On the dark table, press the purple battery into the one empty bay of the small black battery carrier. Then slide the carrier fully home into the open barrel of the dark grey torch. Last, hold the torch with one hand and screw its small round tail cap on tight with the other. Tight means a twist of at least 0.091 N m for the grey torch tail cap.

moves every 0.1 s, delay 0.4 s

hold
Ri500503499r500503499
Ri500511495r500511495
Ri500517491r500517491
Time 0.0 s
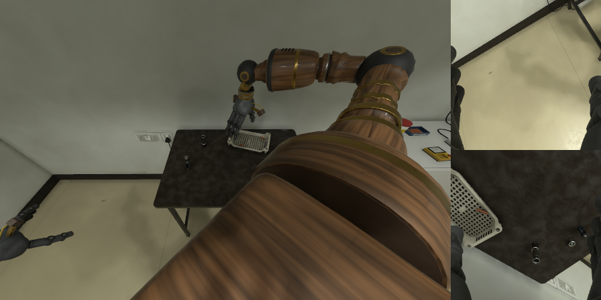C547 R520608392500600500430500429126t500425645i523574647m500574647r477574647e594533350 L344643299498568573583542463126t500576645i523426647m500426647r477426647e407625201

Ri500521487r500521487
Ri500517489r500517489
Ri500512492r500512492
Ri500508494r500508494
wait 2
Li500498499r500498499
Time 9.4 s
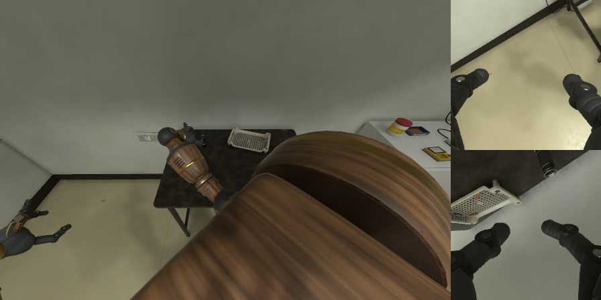C547 R462639405531568567420480557032t500474645i523600631m500524647r477600631e503627310 L347643302498568573583542463076t500548645i523398630m500454647r477398630e409626203

R483501488490492500500
R486500489492493500500
R488500491494494500500
R491500493495495500500
R494500494496496500500
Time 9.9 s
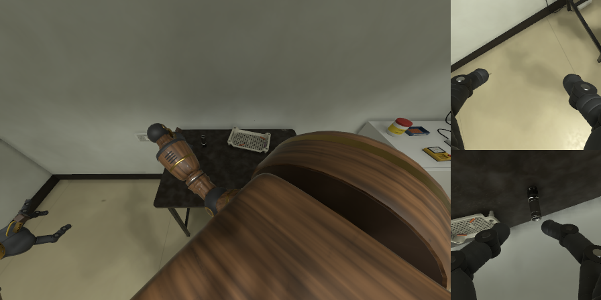C547 R449643396521582552410495544032t500474645i523600631m500524647r477600631e496623310 L347643302498568573583542463076t500548645i523398630m500454647r477398630e409626203

R496500496
hold
hold
hold
hold
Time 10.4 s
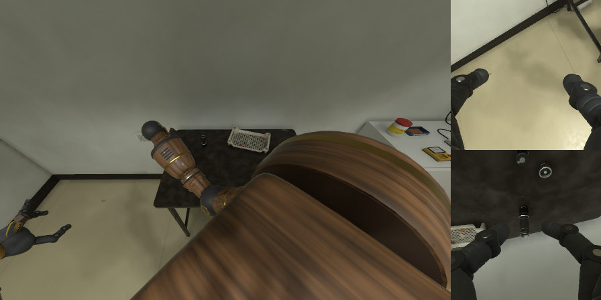C547 R443643392516588545406500534032t500474645i523600631m500524647r477600631e493620311 L347643302498568573583542463076t500548645i523398630m500454647r477398630e409626203

hold
R501499500
hold
R501500500
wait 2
R500500500 L500500500
R500505500e500505501 L500505500e500505500
R500512500e500513501 L500512500e500513500
R501519500e501520500 L501519499e500520499
R500524500e501522500 L500524500e501522499
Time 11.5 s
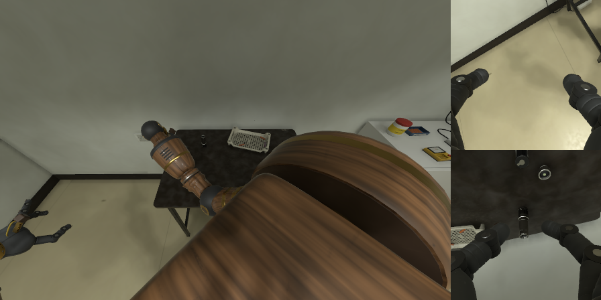C547 R442643391516588544406500534032t500474645i523600631m500524647r477600631e493620310 L347643302498568573583542463076t500548645i523398630m500454647r477398630e409626203

R500526500e501522500 L500527500e502522500
R500523500e501521500 L500523500e501521500
R501519499e500520500 L501519500e500520500
R500519499e500520500 L500518500e500520500
R500520500e500520500 L500520500e500520500
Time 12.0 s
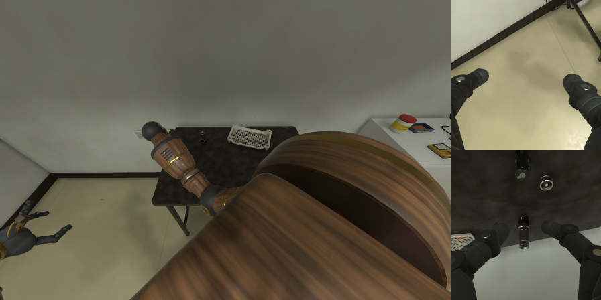C547 R442645391516588544406500534032t500474645i523600631m500524647r477600631e493619310 L347645301498568573583542463076t500548645i523398630m500454647r477398630e409625203

R500519500e500520501 L500519500e500520500
R500518500e500520501 L500519500e500520500
R500516500e499520501 L500516499e499520500
R500511500e499517501 L500511499e498517500
hold
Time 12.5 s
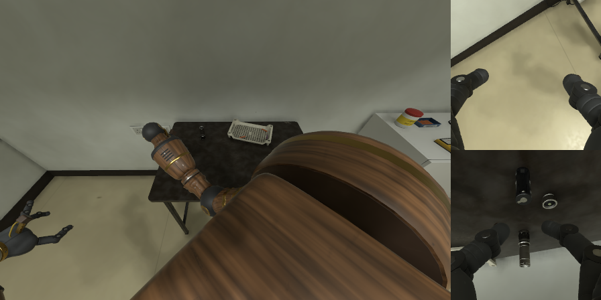C547 R442645391516588544406500534032t500474645i523600631m500524647r477600631e493620310 L347645302498568573583542463076t500548645i523398630m500454647r477398630e410625203

hold
L501499500
hold
hold
R502512503499499500500
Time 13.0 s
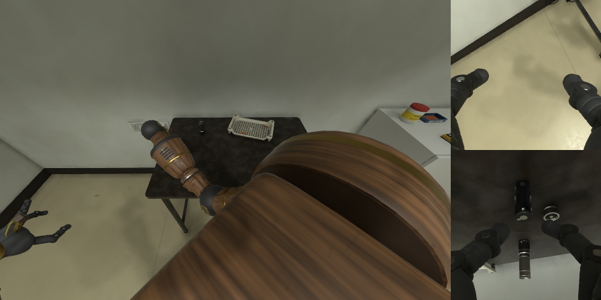C547 R442643391516588545406500534032t500474645i523600631m500524647r477600631e493620310 L347643301498568573583542463076t500548645i523398630m500454647r477398630e409626203

R504522506
R505521507
R503514506
R501509504
R501506502
